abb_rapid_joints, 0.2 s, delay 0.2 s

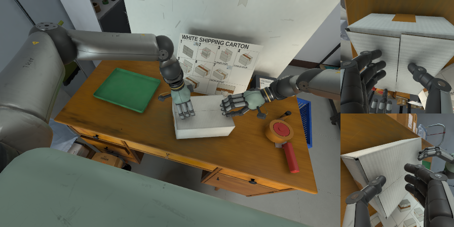R joints 96 41 -127 83 -26 51 47, 541 -128 147, -24 73 -64, -13 63 76, 36, tips 0 -32 146, 23 22 146, 0 22 146, -23 23 147. L joints 86 32 -99 99 -60 4 -5, 519 45 126, -1 -36 -93, 94 30 -13, 42, tips 0 30 143, 23 -37 146, 0 -30 147, -23 -30 147. Torso joints 770. Base. Head 15 57. Camera 122 18 698, 52 14 -84, 26 -96 0
T_ROB_R: MoveAbsJ [96.0,40.8,-127.2,83.4,-25.9,51.0,46.6], vmax, fine, tool0;
T_ROB_R: g_MoveTo 36.0;
T_ROB_R: Set_thumb [0.0,-31.6,146.3];
T_ROB_R: Set_index [23.0,22.1,146.5];
T_ROB_R: Set_middle [0.0,22.1,146.5];
T_ROB_R: Set_ring [-23.0,22.5,146.5];
T_ROB_L: MoveAbsJ [86.1,32.4,-99.3,98.8,-60.4,4.2,-4.9], vmax, fine, tool0;
T_ROB_L: g_MoveTo 42.0;
T_ROB_L: Set_thumb [0.0,29.9,143.5];
T_ROB_L: Set_index [23.0,-37.4,146.4];
T_ROB_L: Set_middle [0.0,-29.9,146.5];
T_ROB_L: Set_ring [-23.0,-29.8,146.6];
Set_torso [769.6];
Set_base [0.0,0.0,0.0];
Set_head [15.4,57.2];

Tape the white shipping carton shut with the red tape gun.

T_ROB_R: MoveAbsJ [100.2,43.5,-127.6,84.1,-38.4,49.2,13.9], vmax, fine, tool0;
T_ROB_R: g_MoveTo 38.7;
T_ROB_R: Set_thumb [0.0,-28.9,145.4];
T_ROB_R: Set_index [23.0,26.8,146.5];
T_ROB_R: Set_middle [0.0,26.9,146.5];
T_ROB_R: Set_ring [-23.0,27.4,146.5];
T_ROB_L: MoveAbsJ [85.5,32.1,-99.7,97.9,-60.1,4.3,-5.5], vmax, fine, tool0;
T_ROB_L: g_MoveTo 44.4;
T_ROB_L: Set_thumb [0.0,32.0,144.8];
T_ROB_L: Set_index [23.0,-32.0,146.4];
T_ROB_L: Set_middle [0.0,-30.3,146.4];
T_ROB_L: Set_ring [-23.0,-30.3,146.5];
Set_torso [770.9];
Set_head [15.2,57.2];
